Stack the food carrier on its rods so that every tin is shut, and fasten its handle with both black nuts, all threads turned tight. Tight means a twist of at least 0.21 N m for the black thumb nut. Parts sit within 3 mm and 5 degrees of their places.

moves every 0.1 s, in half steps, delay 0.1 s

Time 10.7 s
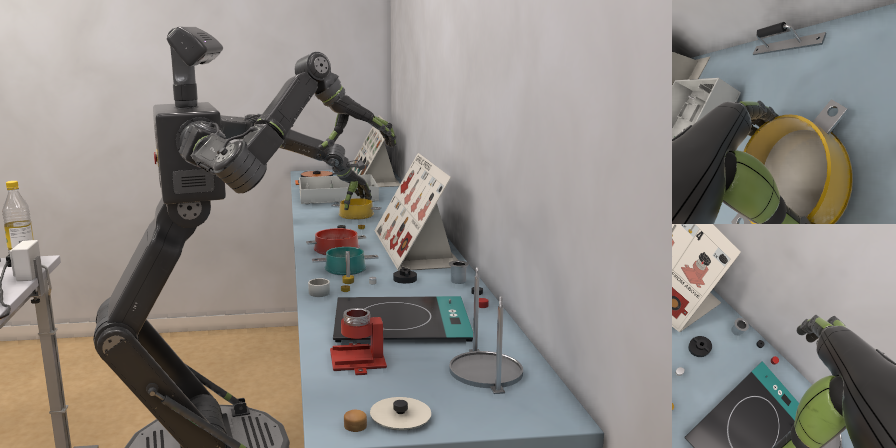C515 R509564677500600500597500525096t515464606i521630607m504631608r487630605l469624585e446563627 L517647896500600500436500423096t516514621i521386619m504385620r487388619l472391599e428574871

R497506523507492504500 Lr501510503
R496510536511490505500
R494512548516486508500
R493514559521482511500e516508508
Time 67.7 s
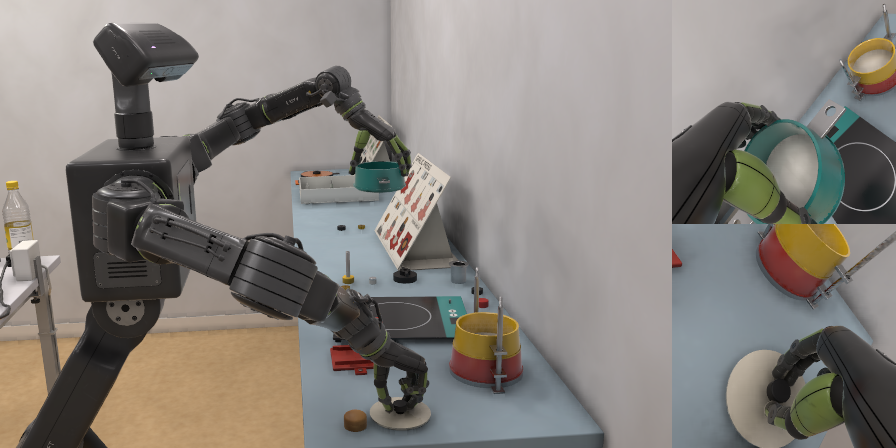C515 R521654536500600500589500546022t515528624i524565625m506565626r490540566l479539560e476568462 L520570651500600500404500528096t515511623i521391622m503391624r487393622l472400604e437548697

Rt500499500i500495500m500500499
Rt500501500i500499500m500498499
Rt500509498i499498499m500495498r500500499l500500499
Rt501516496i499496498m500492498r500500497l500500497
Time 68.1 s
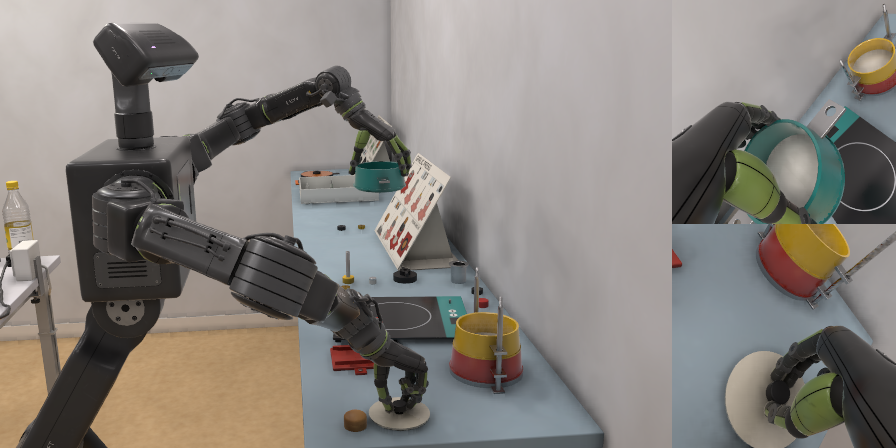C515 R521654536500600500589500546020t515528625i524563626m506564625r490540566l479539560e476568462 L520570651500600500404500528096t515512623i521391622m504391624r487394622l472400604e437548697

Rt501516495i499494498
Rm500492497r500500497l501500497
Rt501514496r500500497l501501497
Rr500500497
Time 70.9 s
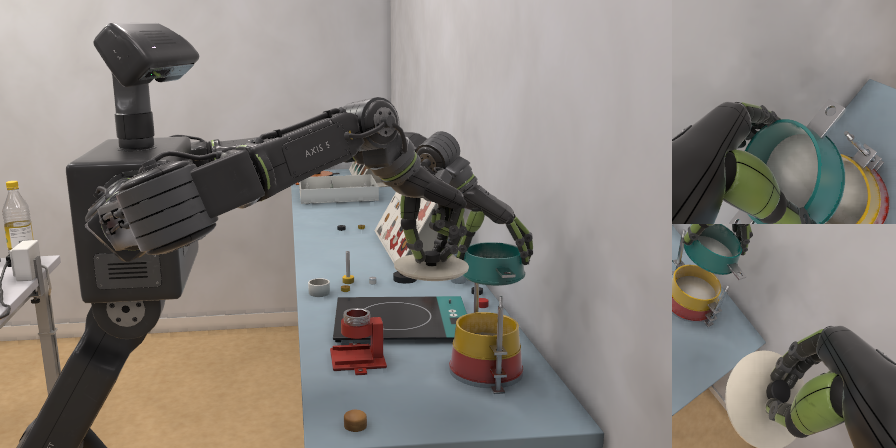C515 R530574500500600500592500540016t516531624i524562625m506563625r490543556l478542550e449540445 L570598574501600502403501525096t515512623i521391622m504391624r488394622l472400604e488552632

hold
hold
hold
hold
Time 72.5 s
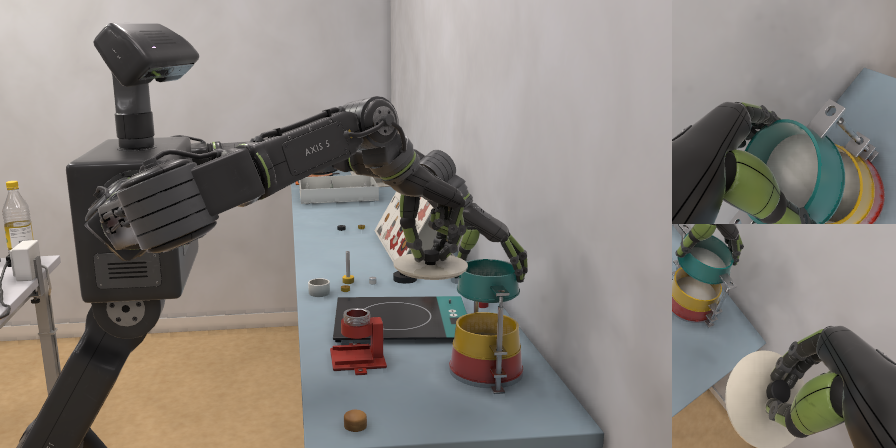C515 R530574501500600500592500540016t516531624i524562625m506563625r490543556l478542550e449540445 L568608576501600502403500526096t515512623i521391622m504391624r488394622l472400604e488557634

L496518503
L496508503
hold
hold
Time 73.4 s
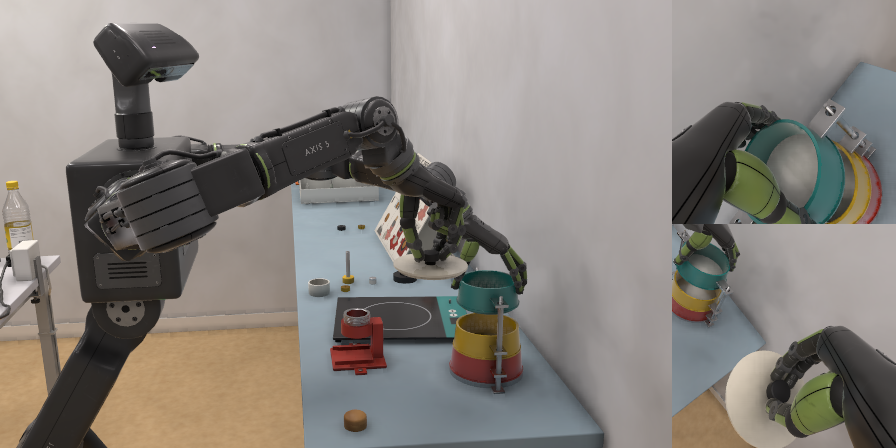C515 R530574501500600500592500540016t516531624i524562625m506563625r490543556l478542550e449540445 L568613576501600502404500527096t515512623i521391622m504391624r488394622l472400604e488560635

hold
hold
Rt500519494i498491497m500490496 L496516503t498458503m501520501r502512502
L496534503
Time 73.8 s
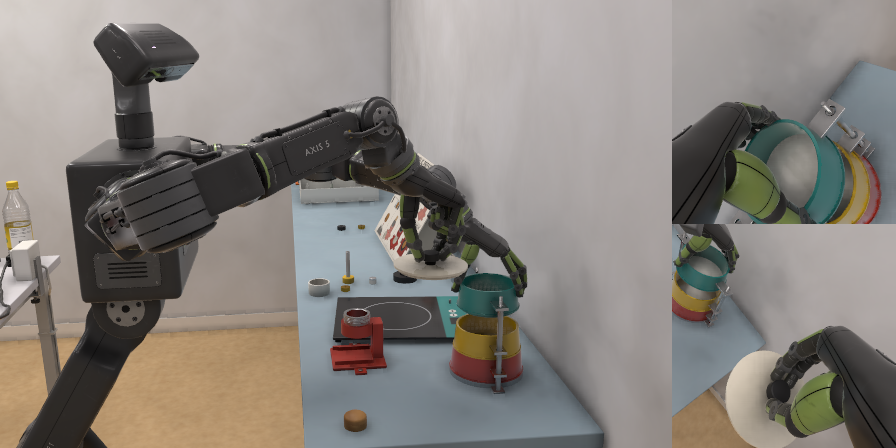C515 R530574501500600500592500540016t516531624i524562625m506563625r490543556l478542550e449540445 L568614576501600502404500527096t515512623i521391622m504391624r488394622l472400604e488560634

L496538503
L497528501
L497520501
L495518502t499468504i499514504m501514501r501509502
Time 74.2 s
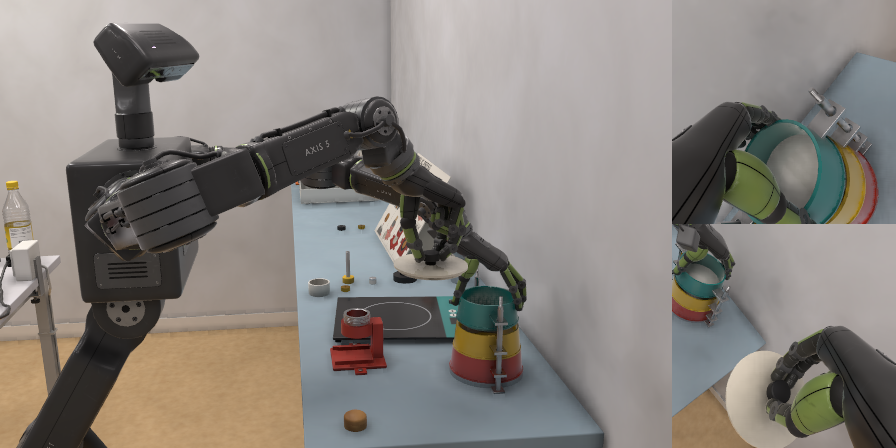C515 R530574501500600500592500540017t515530624i524562625m506563625r490543556l478542550e449540445 L569622576501600502404500527096t515512623i521392622m504391624r488394622l472400604e488564634

L496510503t499489503i499505502m500505501r500503501
L496502503t500501499i500499499m500499499r500499499l500499499
L496502503499500502500t500502498i500497498m500497498r500497498l500497498
Lt500503498i500496497m500495497r500495497l500494497
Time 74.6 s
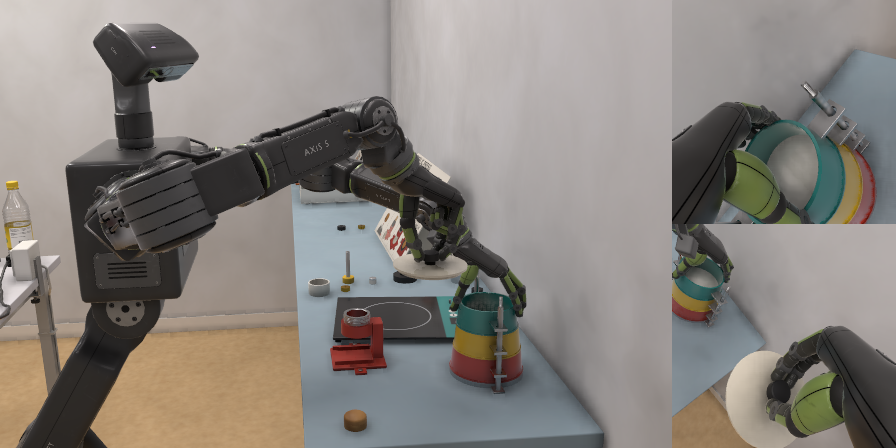C515 R529574501500600500592500540017t515530624i524562625m506563625r490543556l478542550e449540445 L568624576501600502404501527096t515516622i521390622m504390624r488393622l472400604e488566633

Lt500508495i500490493m500491494r501492495l500490493
Lt500510493i500493495m500493495r500490494l500491493
Lt498509493i500497498m500497497l500492494
Lt500501499l500496497
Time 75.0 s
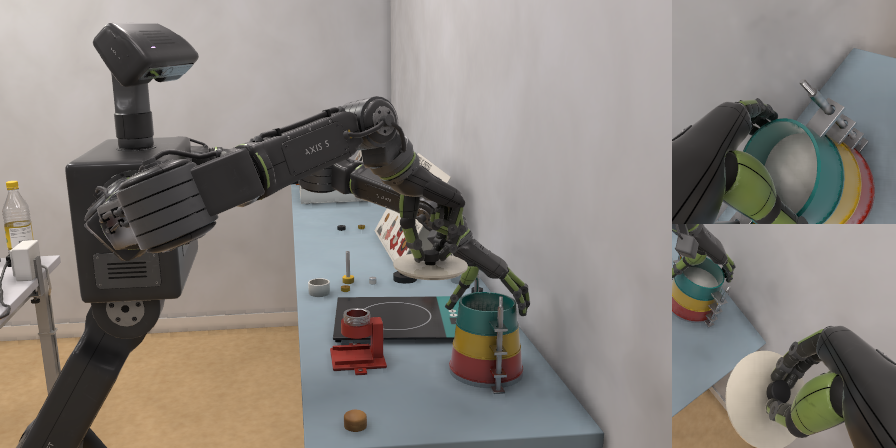C515 R530574501500600500592500540017t515530624i524562625m506563625r490543556l478542550e449540445 L568625576500600501404500527096t515526615i521381615m504381618r488383615l472389597e488566633

Li500501501l500498498
Ll500499499
Lt500499501
Lt500499500
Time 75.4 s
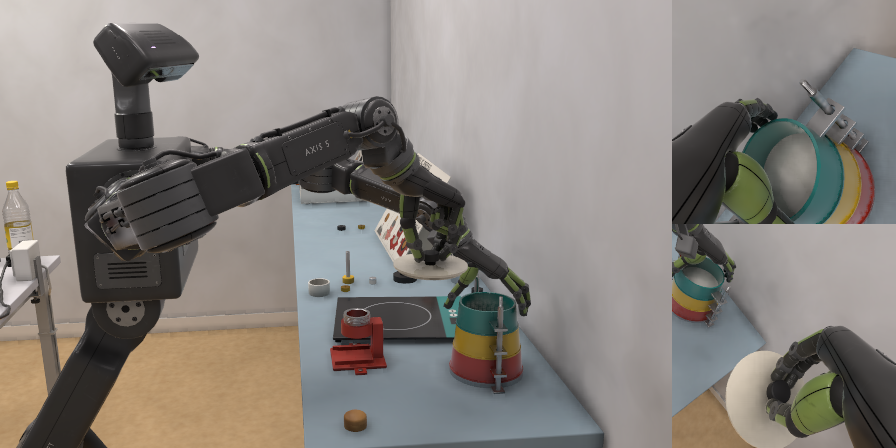C515 R530574501500600500592500540017t515530624i524562625m506563625r490543556l478542550e449540445 L568625576500600501404500527096t515525616i521382616m504382618r488381614l472385594e488566633

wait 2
R509504527500498500500 L496468503
R522510551 L496436503
R532514574500496500500 L495410511
R539516589501494498500e562472551 L487402522
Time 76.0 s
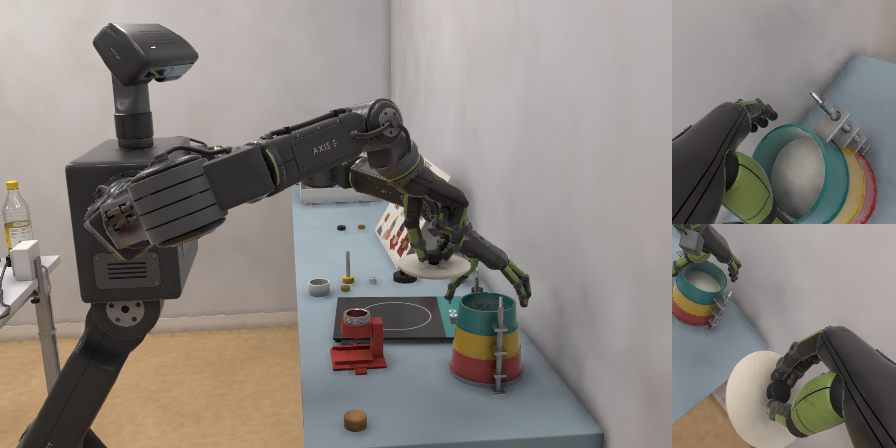C515 R533576508499600500591501541017t515530624i524562625m506563625r490543556l478542550e456537450 L568616576500600501404500527096t515524616i521382617m504382618r488381614l472385594e488560635

R544518596499494497500e566472560 L472408547
R542518595499496497500e566480564 L456428565
R541518597501496498500e565486571 L446444582
R542518595501494498500 L442456589
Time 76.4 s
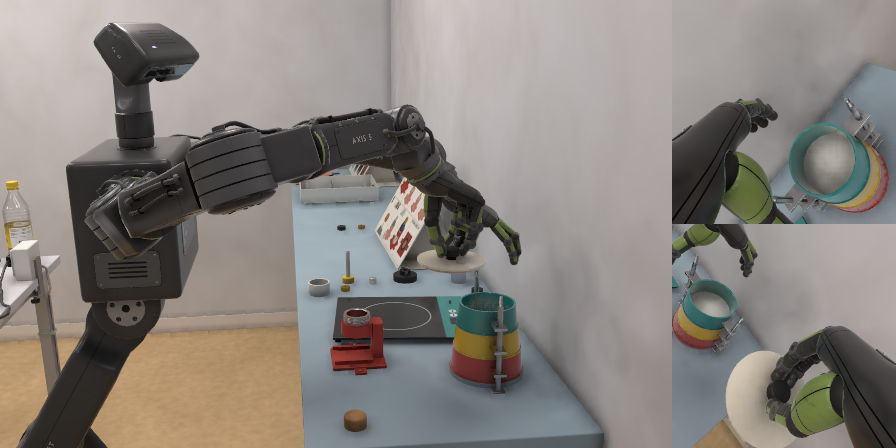C515 R542580525500600499590500545017t515530624i524562625m506563625r490543556l478542550e467532460 L563600585501600501404500527096t515524616i521382617m504382618r488381614l472385594e485552646

R543518593 L440462593
R543518593501496498500 L439464590
R543518593501494498500e554506589 L440464589497502501500
R543518593501494498500 L440466589
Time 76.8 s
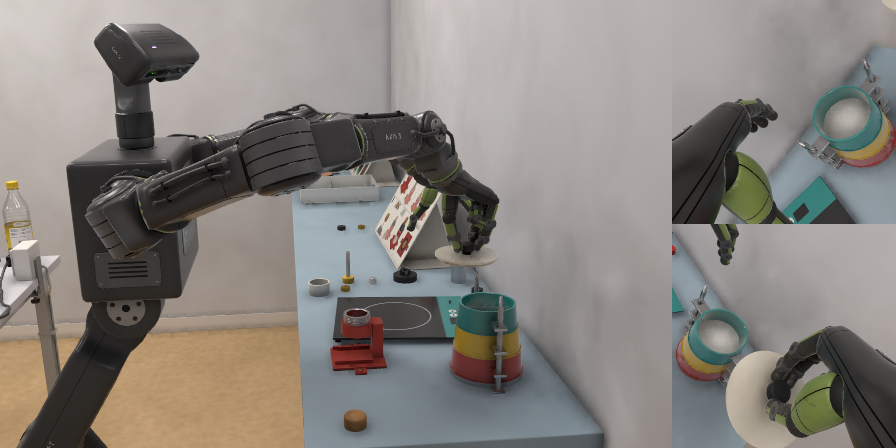C515 R553585548500600499588500548017t515530624i524562625m506563625r490543556l478542550e483532481 L549590606501600501404500527096t515524616i521382617m504382618r488381614l472385594e471548672

R543516593501496498500 L441464591
R542520590501496498500 L439464590
R539532582499494497500 L439464590
R535548573499494497500 L440464589e428498551
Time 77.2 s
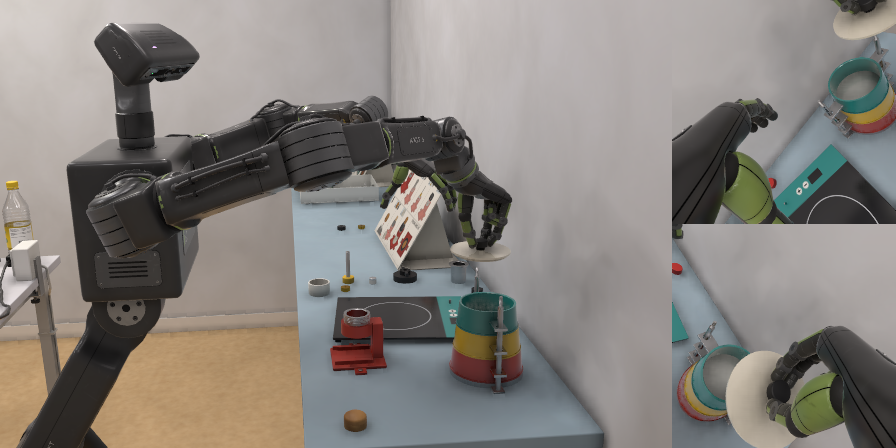C515 R562589566500600500586500551017t515530624i524562625m506563625r490543556l478542550e490536497 L538584624501600500404501528096t515524616i521382617m504382618r488381614l472385594e459547684

R524570550501496498500 L440464589e426500546
R513586524501496498500 L442466585e429506539
R506582505 L451470572
R501564498 L462474555
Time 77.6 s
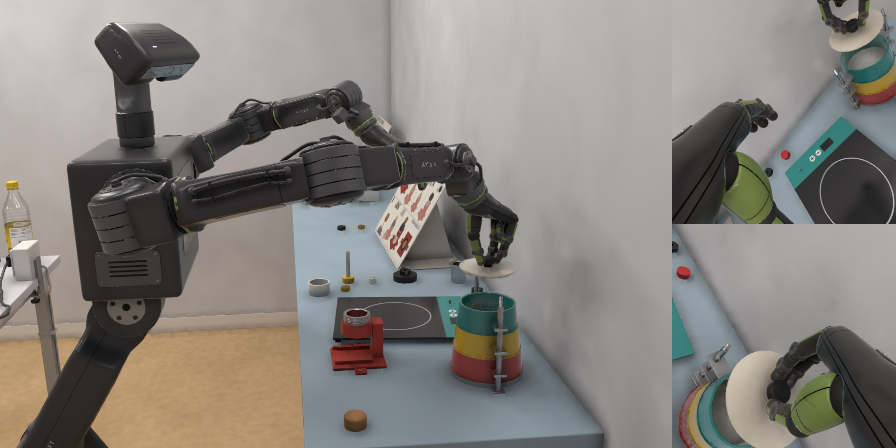C515 R568604579500600499584500555017t515530624i524562625m506563625r490543556l478542550e495547511 L525577644501600499404501528096t515524616i521382617m504382618r488381614l472385594e442548695

R499534497 L477484529
hold
hold
R497496496
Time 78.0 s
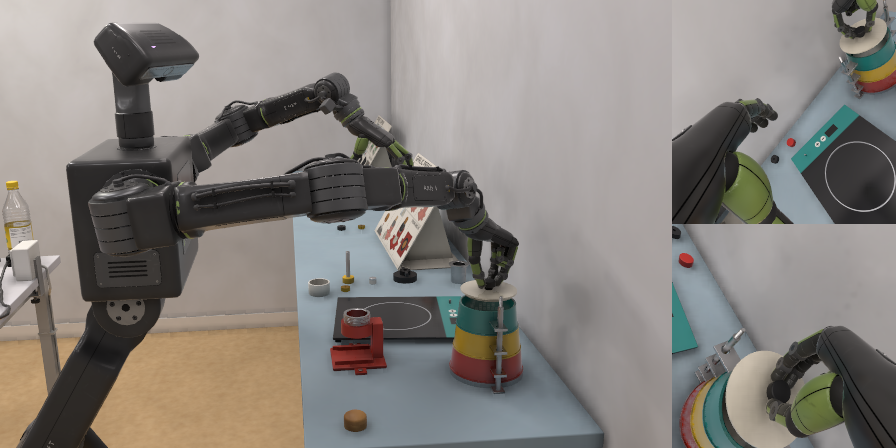C515 R569613579501600499584500555017t515530624i524562625m506563625r490543556l478542550e495552511 L520574651500600499404501528096t515524616i521382617m504382618r488381614l472385594e436549697

hold
hold
R496496496
R497496492e499496502 L499498493
hold
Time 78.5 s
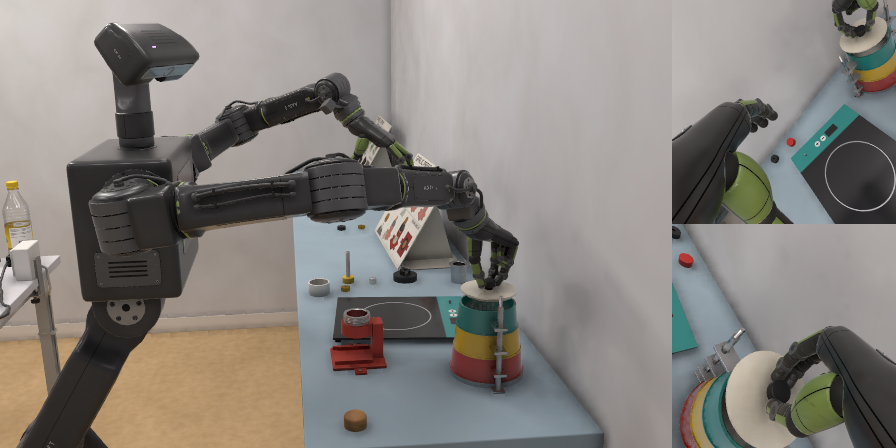C515 R569613579501600499584500555017t515530624i524562625m506563625r490543556l478542550e495552511 L520574651500600499404500528096t515524616i521382617m504382618r488381614l472385594e436549697

hold
Rt502520493
hold
R496500498
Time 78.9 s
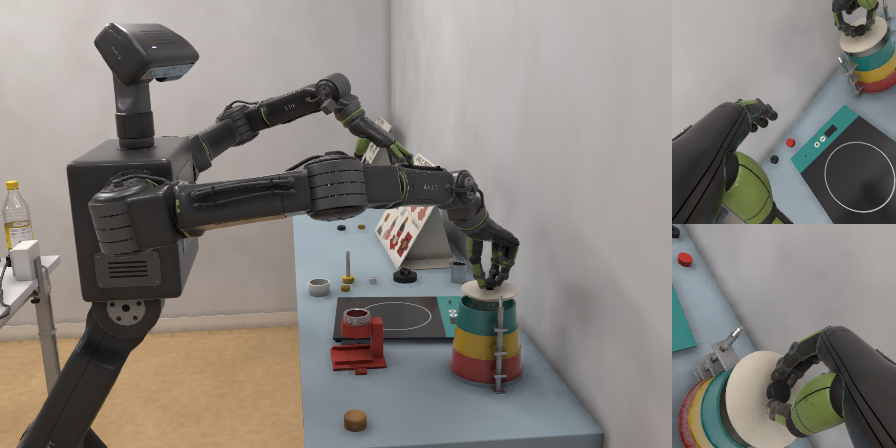C515 R569613578501600499584500555017t515530624i524562625m506563625r490543556l478542550e495551511 L520574651500600499404500528096t515524616i521382617m504382618r488381614l472385594e436549697

R493510496501500498500
R491516496
R494516495499500497500
R496512496
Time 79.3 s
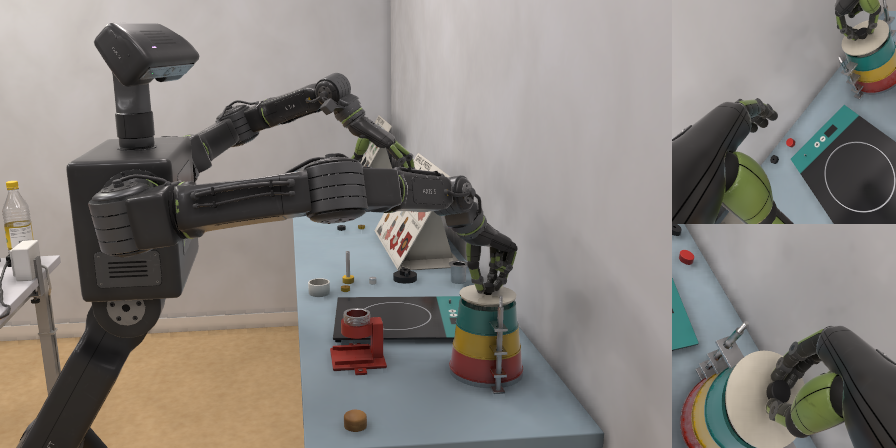C515 R568616578502600499584499555017t515531624i524562625m506563625r490543556l478542550e495551510 L520574651500600499404500528096t515524616i521382617m504382618r488381614l472385594e436549697

R496510498501500498500
R498508499t501513496i499494498m500493497
R497504496t500503499i500499499m500498499
R497500496t500499500i500502500m500502500
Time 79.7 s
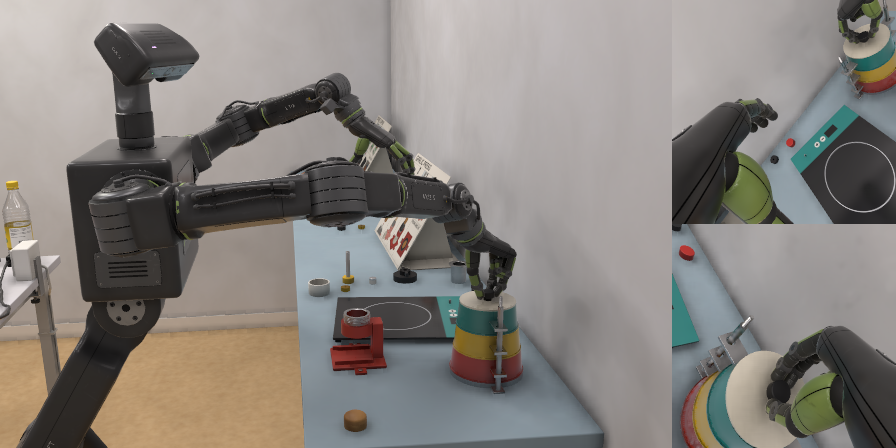C515 R568618578503600499584498555018t515530624i524562625m506563626r490543556l478542550e495553510 L520574651500600499404500528096t515524616i521382617m504382618r488381614l472385594e436549697

Rt500497500i500504500m500504500
Rt500494500i500506500m500507500r500500501l500500501
Rt500489500i500511501m500511500r500498504l500498503
Rt500492500i500508501m500507500r500499503l501497504
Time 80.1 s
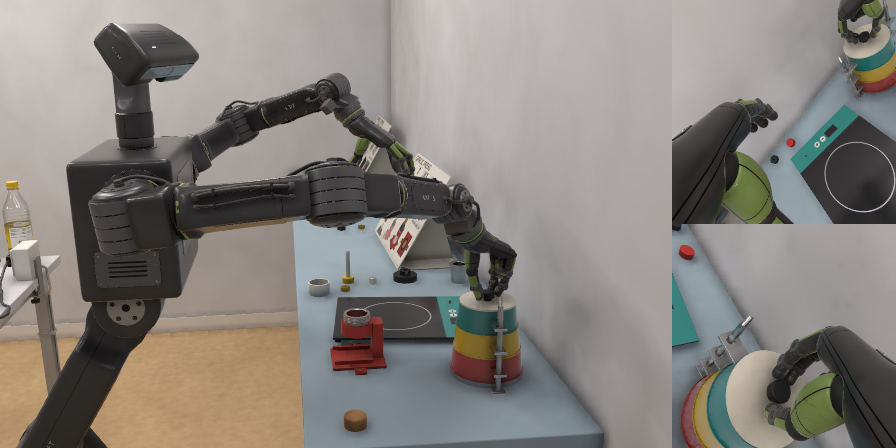C515 R568618577503600499584498555028t515525624i524568625m506569626r490543556l478542551e495553510 L520574651500600499404500528096t515524616i521382617m504382618r488381614l472385594e436549697

Rt500496500r500498506l500499504
Rl500500503
Rr500500504l500500502
Rr500500502l500500502
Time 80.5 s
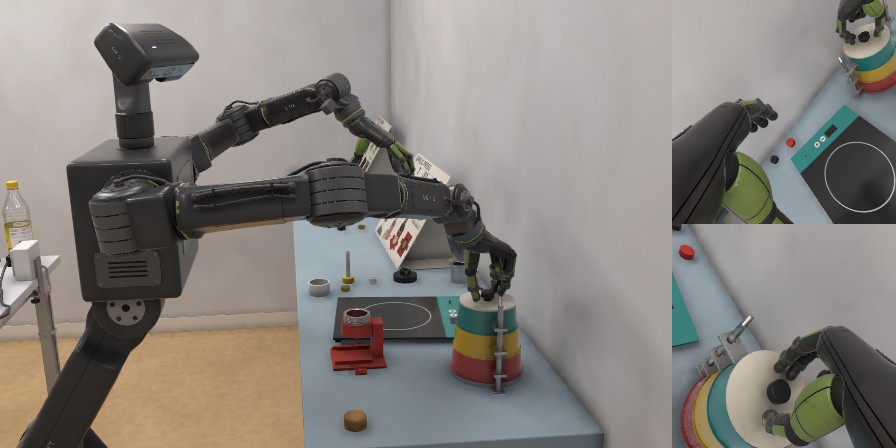C515 R568619578503600499584498555040t515519624i524574626m506574626r490540563l478540556e495553510 L520574651500600499404500528096t515524616i521382617m504382618r488381614l472385594e436549697

Rr500500502
Rl501500502
Rr500500502l501499502
Rl500500501
Rl500500501
Lt500499501i501502502m501501501r500504501
Lt501495504i502506505m501504504r499528505l500511507
Lt501491506i502508506m502508506r501567487l504547512
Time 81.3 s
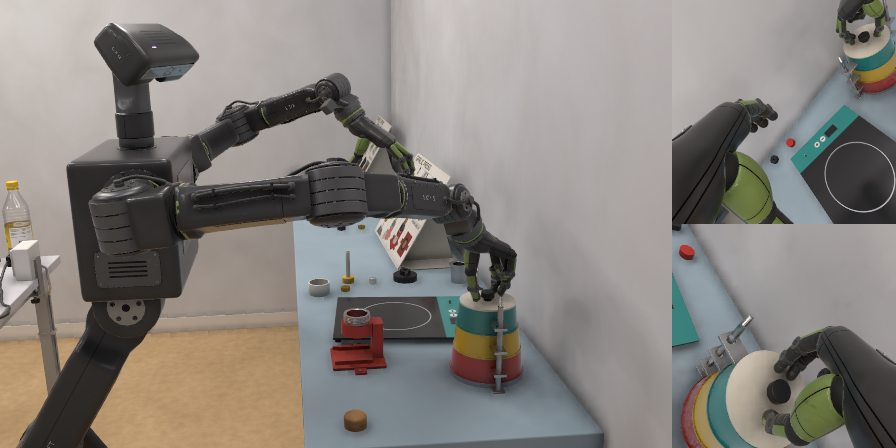C515 R568619578503600499584498555040t515519624i524574626m506574626r490541566l479539559e495553510 L520574651500600499404500528096t515524616i521383617m504382618r488382614l472385594e436549697

Lt500490506i502511506m502510506r502568462l507571488
Li501507503m502508504r502545453l506559460
Lr501513467l504527457
Lr501502486l501504479
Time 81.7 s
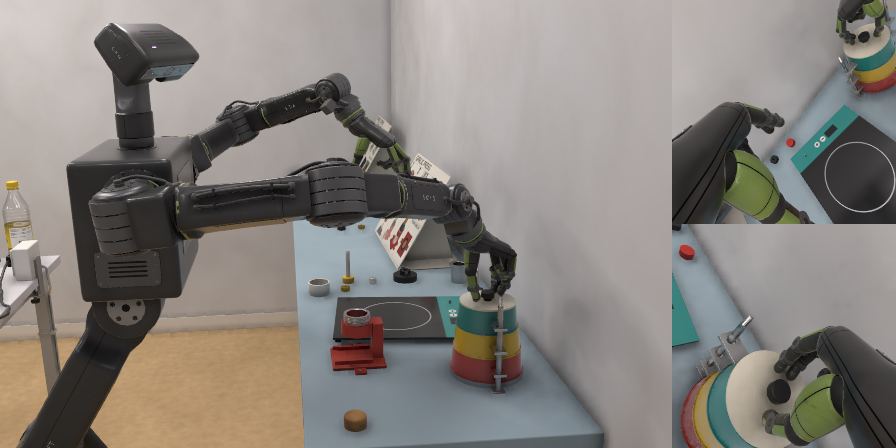C515 R568619578503600499584498555040t515519624i524574626m506574626r490541566l479539559e495553510 L520574651500600499404500528096t515513623i524394624m506392625r489458582l478457584e436549697

hold
Lr500500498l500500498
Lr500500498
hold
Ll501500498
hold
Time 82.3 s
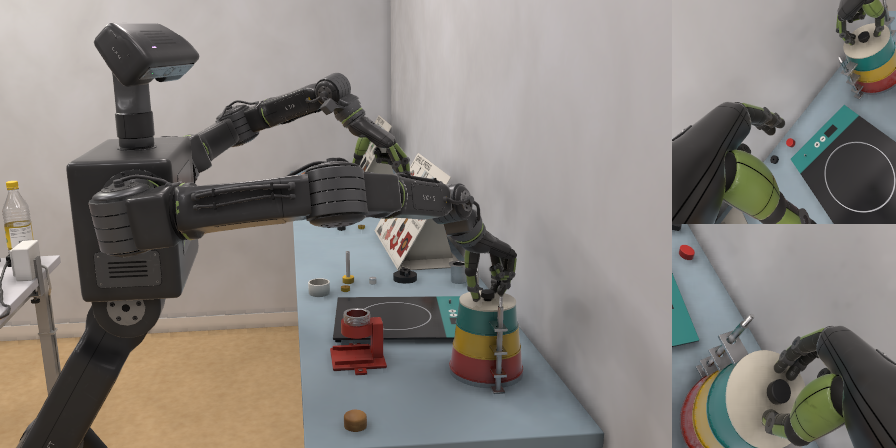C515 R568619578503600499584498555040t515519624i524574626m506574626r490541566l479539559e495553510 L520574651500600499404500528096t515512623i524394624m507393625r490460566l478461561e436549697

R496490498t500501500i500499500m500499500 L505496498t500487501i500513501m500509500
R496464498 L527496500498496495500t500483501i500517501m500512500
R490434497 L551498501497492487500t500486501i500514501m500512500
R474412494500498500500e489446481 L574500504497486483500t500487500i500513500m500512500
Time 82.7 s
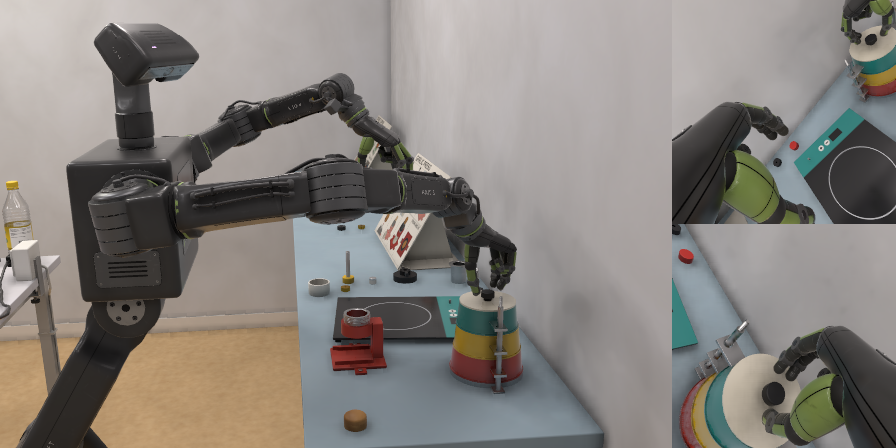C515 R568613578503600499584498555038t515520624i524573626m506574626r490541566l479539559e495552509 L525574651503600498403503526077t515498624i524408625m507403625r490460566l479461560e438549697

R452408489499496502500e483436467 L588498503496484480500t500486500i500513500m500512500
R429416485501496503500e478436454 L594500504497484479500t500487500i500512500m500512500
R412436483501494503500e473444446 L594498504498484477500t500489500i500510500m500512500
R400456481499494502500e470452443 L595500503498482477500t500493500i500505500m500512500
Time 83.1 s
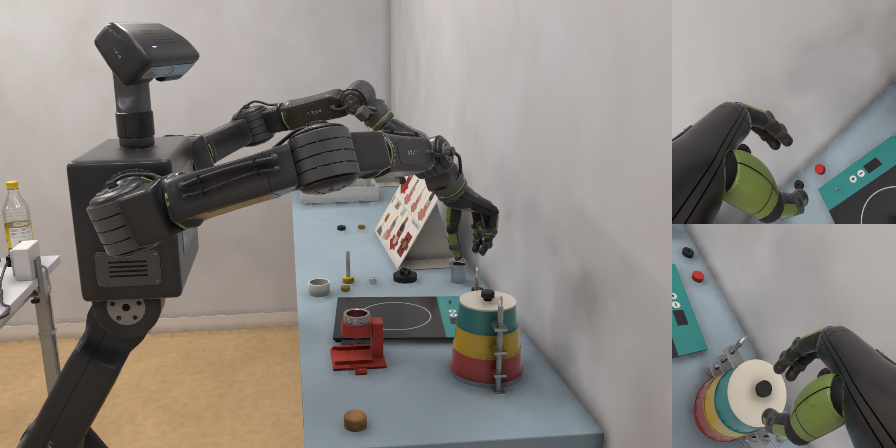C515 R556596576502600500582498557038t515520624i524573626m506574626r490541566l479539559e491538502 L545574652517599497403517514047t515483624i524423625m507418625r490460566l479461560e446549693

R392480480499494502500e470462445 L597500503498482477500t500498500i500504500m500505500
R394506480501494503500e473474451 L597500503500484478500t500501500i500501500m500502500
R398532480500494504500e480490459 L589500504502484479500t500493499i500505499m500503499r500500499l500500499
R408554483500494504500 L574498504501486480500t500499500i500501500m500501500r500500499l500499500
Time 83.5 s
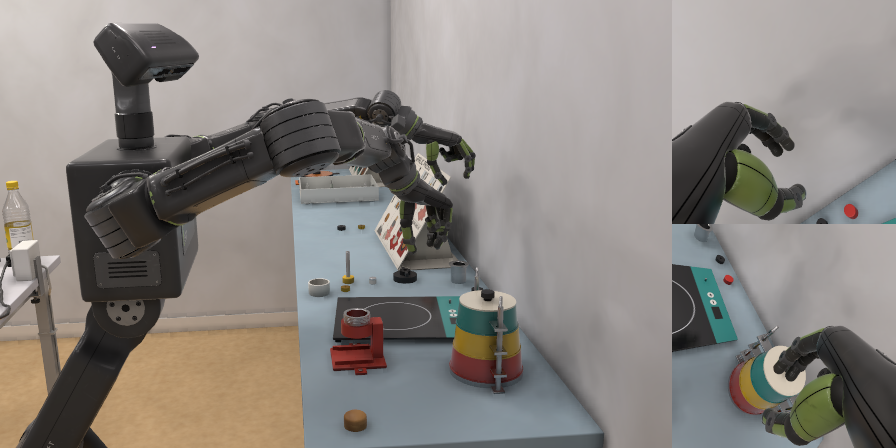C515 R534593572502600500579499561038t515520624i524573626m506574626r490541566l479539559e485529489 L567574654532595499405532502037t515480624i524428625m507426625r490460566l479461560e458550685

R419566487501494503500 L553500502501490485500t500492499i500504500m500504499r500500499l500500499
R436564488 L527498500500494491500t500502500i500498500m500501500r500500501l500500501
R453548492499496502500 Li500498500
R474524494
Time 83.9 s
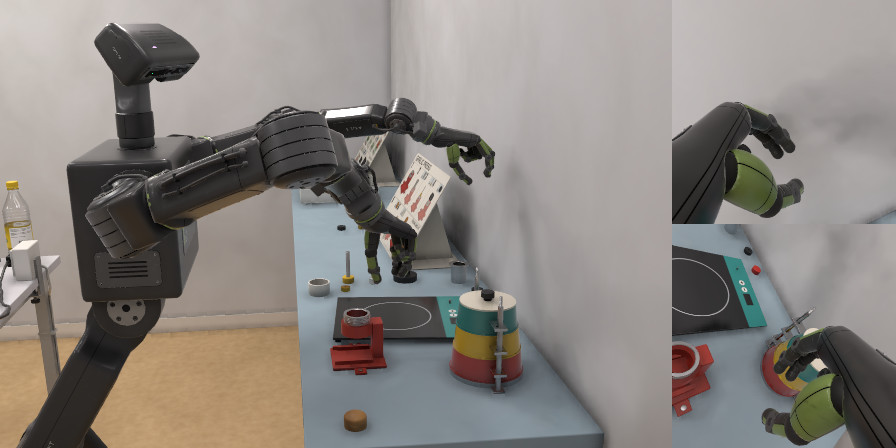C515 R518607569501600500577499563038t515520624i524573626m506574626r490541566l479539559e483532483 L578574654540592501408540496030t515475624i524430625m507429625r490460566l479461559e464551680

R490506497
hold
hold
hold
hold
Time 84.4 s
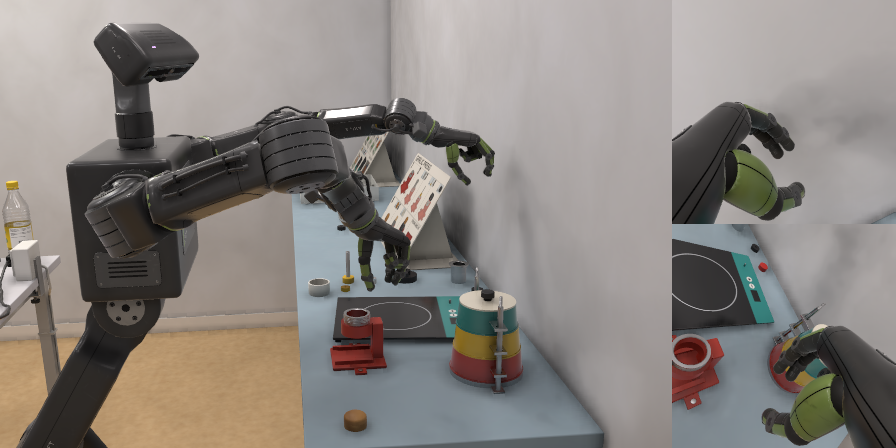C515 R516609569500600500577500564038t515520624i524573626m506574626r490541566l479539559e484533483 L578574654540591502409541496033t515478624i524429625m507429625r490460566l479461560e464551680

R498498499
R498500499
hold
R499498497
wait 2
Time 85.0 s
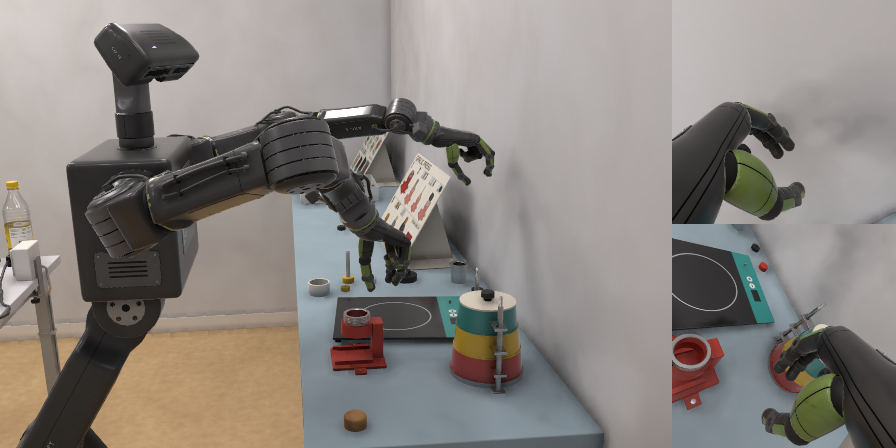C515 R517609569500600500577500564038t515520624i524573626m506574626r490541566l479539559e484533483 L578574654540591502409541496033t515478624i524429625m507429625r490460566l479461560e464551680

B500501500
B500504500
B500507500
B500511500
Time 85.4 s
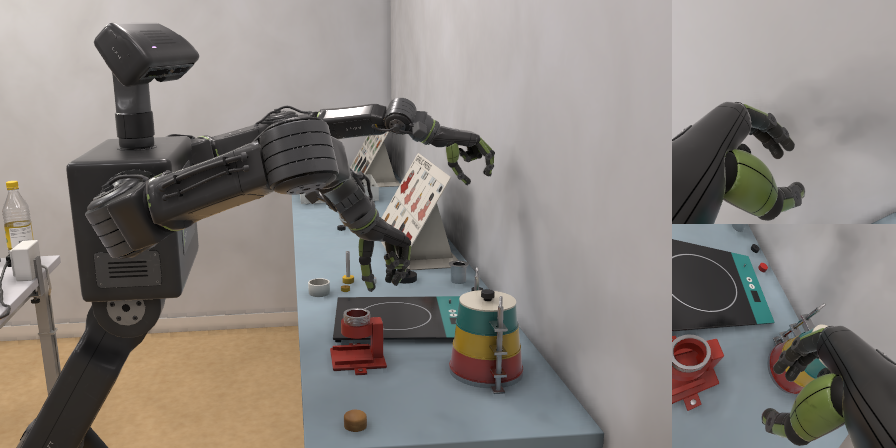C515 R517609570500600500577500564038t515520624i524573626m506574626r490541566l479539559e484533484 L577574655540591502409541496033t515478624i524429625m507429625r490460566l479461560e464551681

B500514500
B500518500
B500521500
B500525500
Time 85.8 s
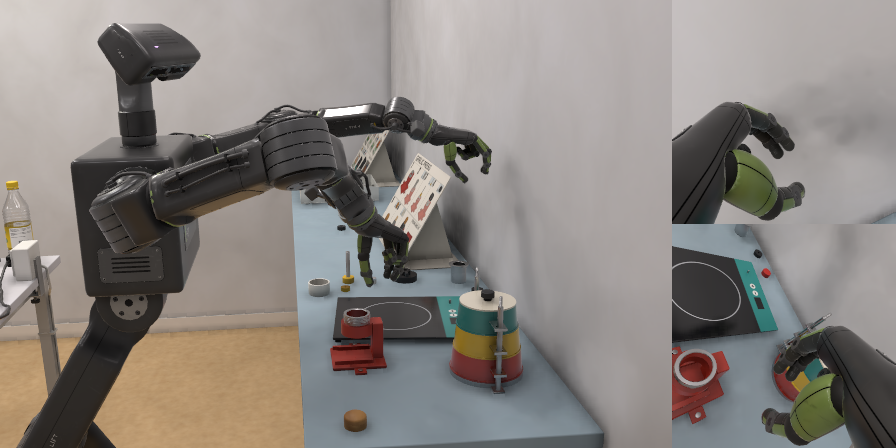C515 R516609577500600500577500564038t515520624i524573626m506574626r490541566l479539559e483533489 L577574662540591502409541496033t515478624i524429625m507429625r490460566l479461560e464551686

B500527500
B500530499
B500534499
B500537500
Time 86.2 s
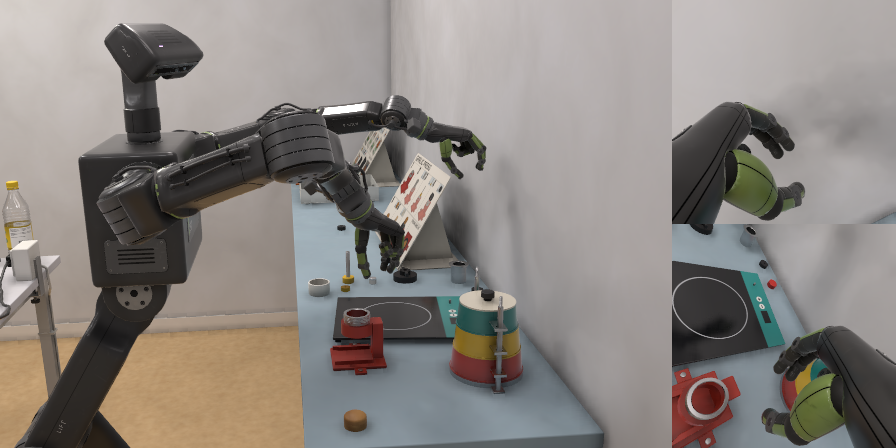C515 R515609589500600500577500564038t515520624i524573626m506574626r490541566l479539559e483533501 L576574674540591502409541496033t515478624i524429625m507429625r490460566l479461560e463551698

B500539500
B500542500
B500546500
B500547500
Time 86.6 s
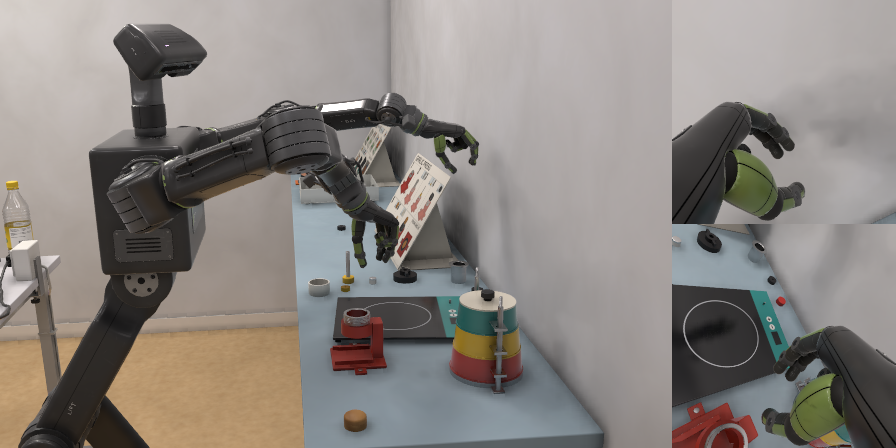C515 R514609609500600500577500564038t515520624i524573626m506574626r490541566l479539559e481533523 L575574694540591502409541496033t515478624i524429625m507429625r490460566l479461560e462551720

B500549499
B500552499
B500554500
B500557500
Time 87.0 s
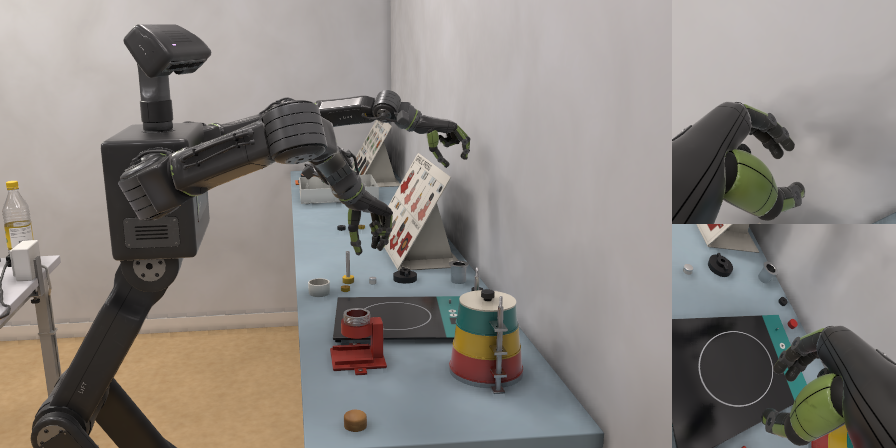C515 R513609629500600500577500564038t515520624i524573626m506574626r490541566l479539559e480533539 L574574714540591502409541496033t515478624i524429625m507429625r490460566l479461560e461551737

B500557500
B500559500
B500561500
B500563499
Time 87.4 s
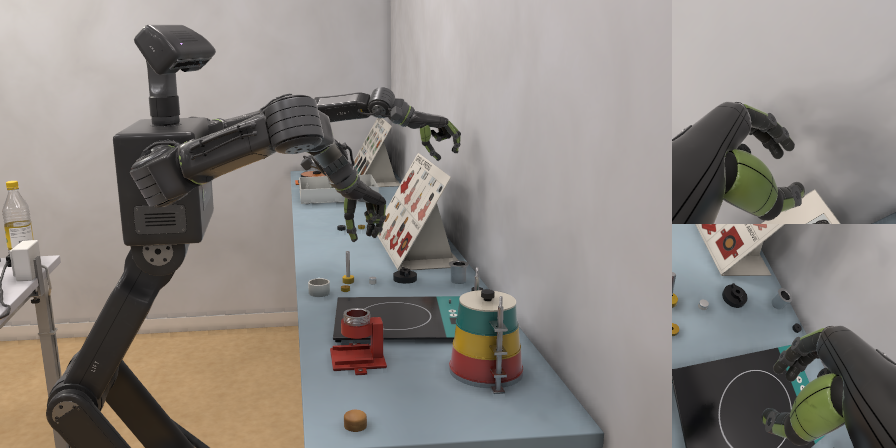C515 R511609654500600500577500564038t515520624i524573626m506574626r490541566l479539559e478533565 L572574740540591502409541496033t515478624i524429625m507429625r490460566l479461560e459551762

B500563499
B500565499
B500564500
B500566500
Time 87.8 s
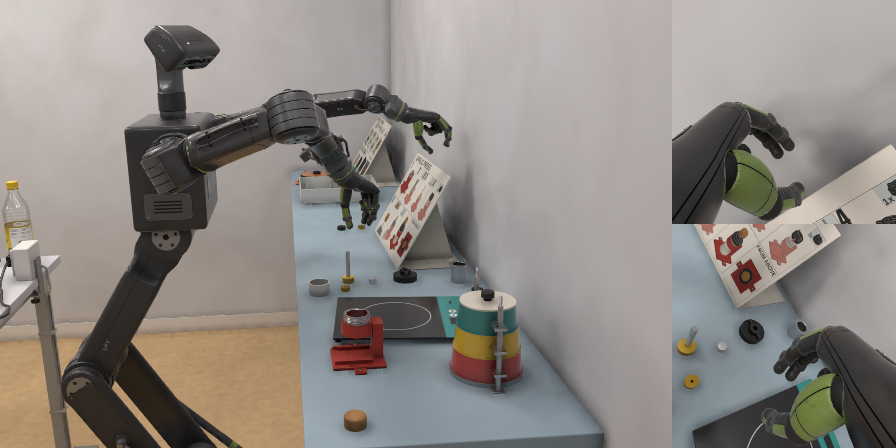C515 R509609682500600500577500564038t515520624i524573626m506574626r490541566l479539559e476533593 L571574767540591501409541497033t515478624i524429625m507429625r490460566l479461560e458551790

B500566500
B500567499
B500566499
B500566500
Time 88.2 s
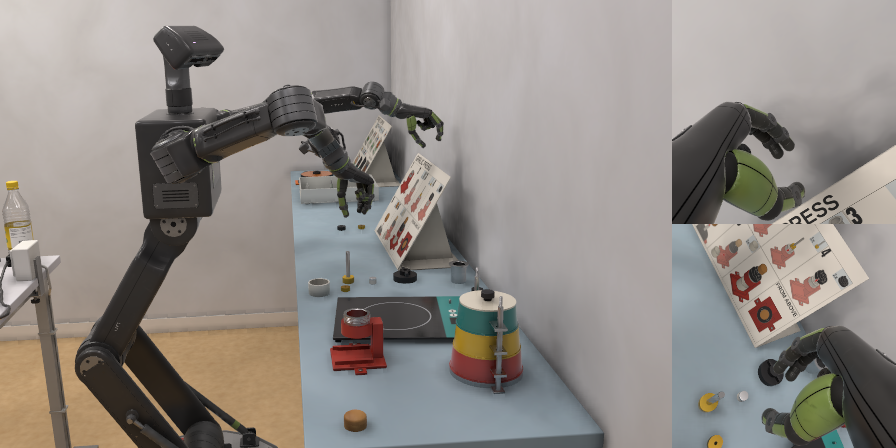C515 R508609711500600500577500564038t515520624i524573626m506574626r490541566l479539559e474533622 L569574796540591501409541497033t515478624i524429625m507429625r490460566l479461560e456551819

B500566500
B500566500
B500565499
B500564499
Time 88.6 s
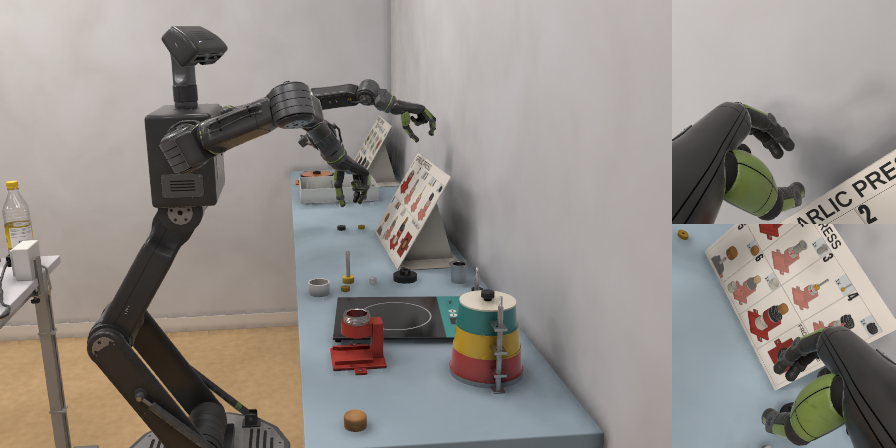C515 R506609740500600500577500564038t515520624i524573626m506574626r490541566l479539559e473533650 L567574825540591501409541497033t515478624i524429625m507429625r490460566l479461560e455551848

B500562500
B500562500
B500560500
B500559499
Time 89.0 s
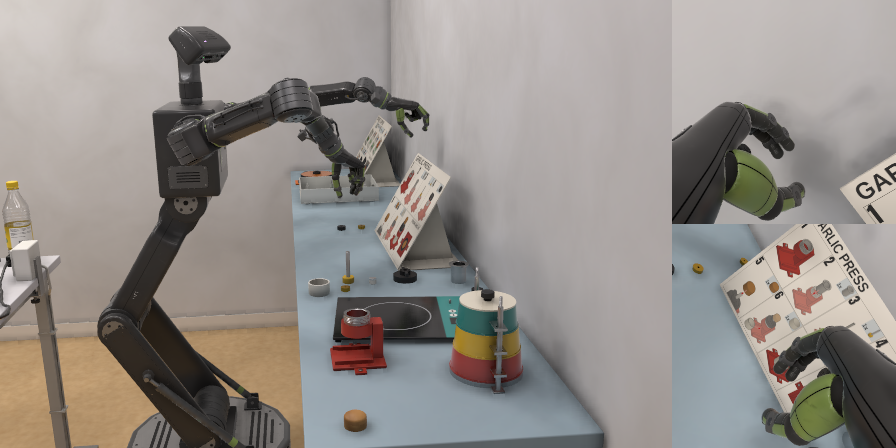C515 R504609771500600500577500563038t515520624i524573626m506574626r490541566l479539559e470533684 L566574855540591501409541497033t515478624i524429625m507429625r490460566l479461560e453551882

B500558499
B500555500
B500554500
B500551500
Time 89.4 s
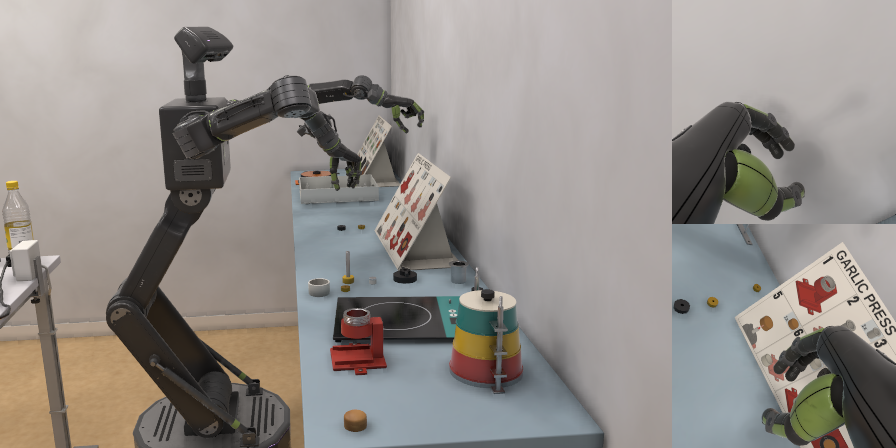C515 R503609792500600500577500563038t515520624i524573626m506574626r490541566l479539559e469533703 L565574877541591501409541497033t515478624i524429625m507429625r490460566l479461560e452551900

B500548500
B500546500
B500544499
B500541499
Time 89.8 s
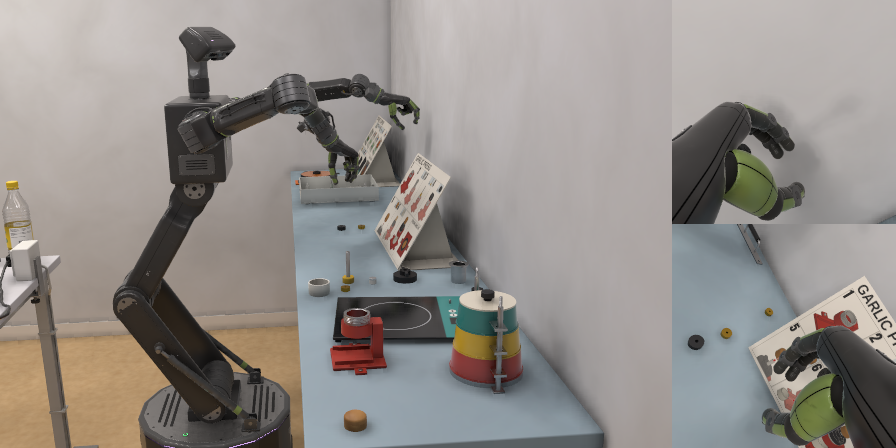C515 R502609813500600500577500563038t515520624i524573626m506574626r490541566l479539559e468533725 L563574898541591501409541497033t515478624i524429625m507429625r490460566l479461560e451551922

B500538500
B500535500
B500532500
B500530500
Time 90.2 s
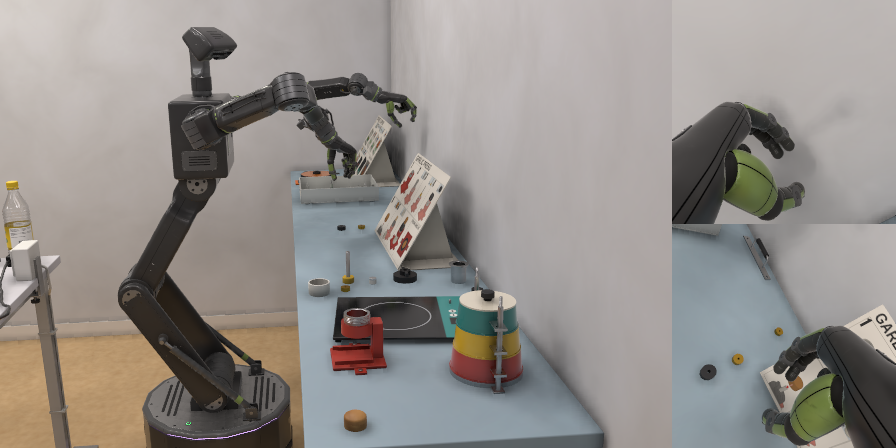C515 R501609831500600500578500563038t515520624i524573626m506574626r490541566l479539559e467533745 L563574916541591501409541497033t515478624i524429625m507429625r490460566l479461560e450551942

B500526500
B500523499
B500519500
B500516500
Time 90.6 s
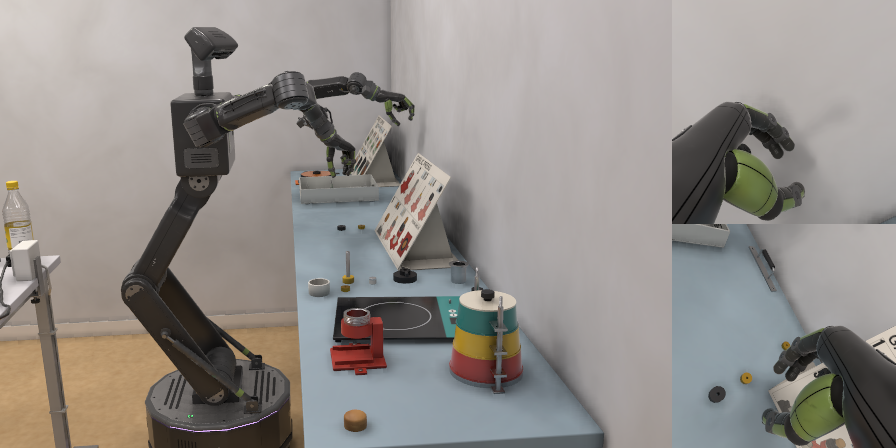C515 R500609842500600500578500563038t515520624i524573626m506574626r490541566l479539559e466533755 L562574926541591501409541497033t515478624i524429625m507429625r490460566l479461560e449551953

B500513500
B500510500
B500506500
hold
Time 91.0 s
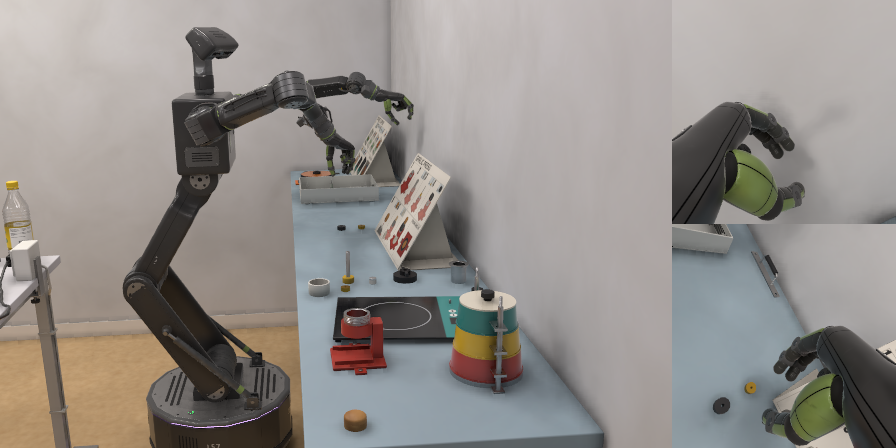C515 R500609846500600499578500563038t515520624i524573626m506574626r490541566l479539559e466533760 L562574931541591501409541497033t515478624i524429625m507429625r490460566l479461560e449551957

hold
hold
L496522498
L495550502
